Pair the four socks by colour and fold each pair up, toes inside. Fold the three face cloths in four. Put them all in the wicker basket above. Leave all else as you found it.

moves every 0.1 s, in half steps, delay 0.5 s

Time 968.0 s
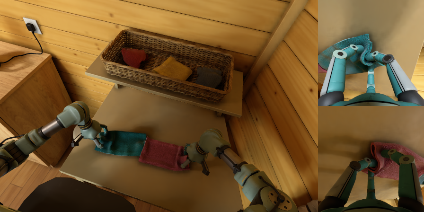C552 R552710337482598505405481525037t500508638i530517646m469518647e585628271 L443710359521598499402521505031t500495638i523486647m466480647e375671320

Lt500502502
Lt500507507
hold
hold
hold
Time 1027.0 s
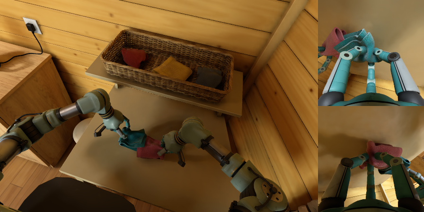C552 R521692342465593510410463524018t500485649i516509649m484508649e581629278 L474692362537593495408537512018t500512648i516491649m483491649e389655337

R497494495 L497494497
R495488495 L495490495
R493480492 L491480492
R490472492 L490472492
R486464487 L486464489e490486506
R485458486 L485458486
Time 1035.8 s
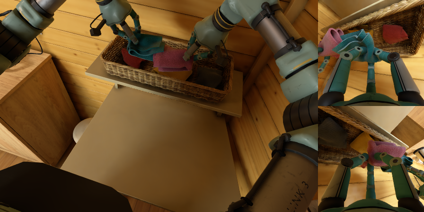C552 R534587376473590534408465519017t500485649i516508648m485507649e572553291 L486586395543588521410540518017t500512648i515491649m483491649e408572351

R519502527502502498500 L517500524
R512500519 L511500517504500499500
R508500512 L506500511
R503498505502500498500 L501498504
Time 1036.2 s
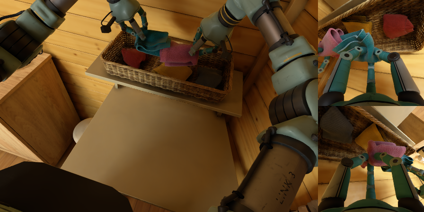C552 R540587384473590535408465519017t500485649i516508648m485507649e568554296 L492587403544587523410540519017t500512648i515491649m483491649e416571351

hold
hold
hold
hold
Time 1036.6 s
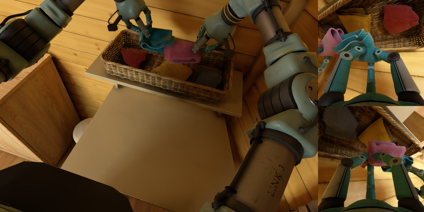C552 R543588389473589536408465519017t500485649i516508648m485507649e564555299 L495588408544586525410540519017t500512648i515491649m483491649e422569350

hold
R495496495
L495498495
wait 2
R497496495
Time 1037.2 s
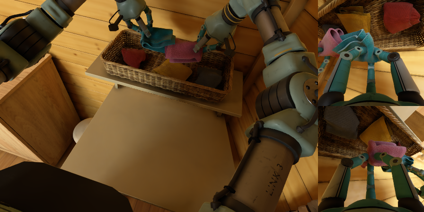C552 R544589390474589537408465518017t500485649i515508648m485507649e563555300 L495588408544586526410540519017t500512648i515491649m483491649e423568349

L497496495
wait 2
R495500497 L495500497
R493506496 L492504498
R490514500498500500500 L489512502
R485522501 L487518503498500500500
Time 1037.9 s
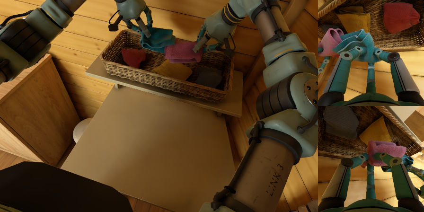C552 R544589390474589537408465518017t500485649i516508648m485507649e563555299 L495588408544586526410540519017t500512648i515491649m483491649e423569349

R483530502 L485524505
R481536502498500502500 L482528506
R481540502 L482530506
R481538502498500502500 L484530507500500500500
R485538501498500500500 L487530505
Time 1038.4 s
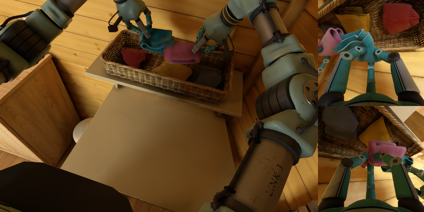C552 R543590390474589536408466519017t500485649i515508648m485507649e563556300 L495589409544586526410540519017t500512648i515491649m483491649e422569349

R488534499496500499500 L489528504
R490528498 L490524500
R493526496498498502500 L492522498500500500500
R495522497 L495520497
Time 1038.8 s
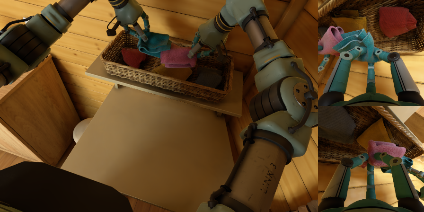C552 R540596391473590535408465519017t500485649i516508648m485507649e562559301 L492595410544586525410540519017t500512648i515491649m483491649e421572350

R495520497 L495518497
R497518497498500500500 L497516497
R497516497 L497514497
R498514498 L498512500
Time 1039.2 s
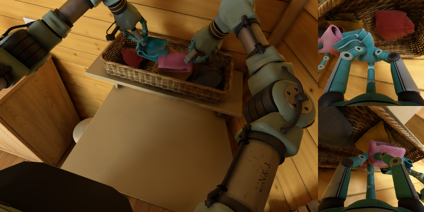C552 R539603391473590533408466520017t500485649i516508648m485507648e561562302 L491600411544586525410540519017t500512648i515491649m483491649e420575350

R498512500 L498512502
R500512502502500500500 L499510504
R501512506 L501510506
R502512509 L502510509502500500500
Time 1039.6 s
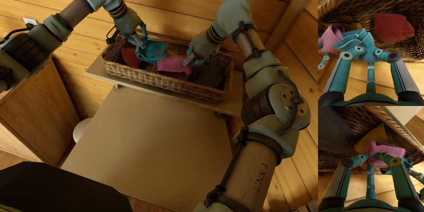C552 R538606391472591532408465519017t500485649i516508648m485507648e561565302 L491603412544587524410540519017t500512648i515491649m483491649e419578349

R503512513502502498500 L504508511
R503510513 L501508513504500499500
R503510515504500499500 L501506513
R503508513 L501506513
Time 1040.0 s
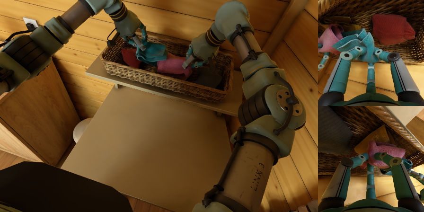C552 R538609392473591532408465519017t500485649i516508648m485507648e560566303 L491606413544587524410540519017t500512648i515491649m483491649e419579349

R503506513502500498500 L503506513502498498500
R504504511 L504504511
R502504509502502498500 L502504509
R501502506 L499502504502500498500
